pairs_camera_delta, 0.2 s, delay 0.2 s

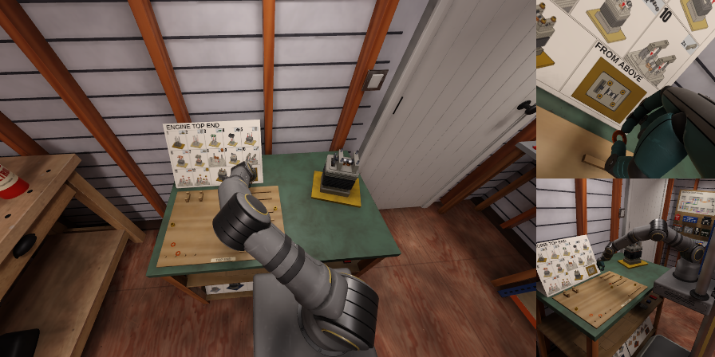R -78 21 875, 0 65 76, 22 -74 63, 6, tips 14 25 91, 15 50 92, 5 37 54. Base. Camera 745, 0 -65 -76

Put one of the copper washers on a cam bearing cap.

position x=+117 y=-45 z=-37 rotation rx=-0.1 ry=+2.7 rz=+3.2 grip=-6 thumb thumb_x=+0 thumb_y=+4 thumb_z=-1 index index_x=+0 index_y=-3 index_z=-1 middle middle_x=+0 middle_y=+0 middle_z=+0 | base forward=+0 left=+0 turn_left=+0.0
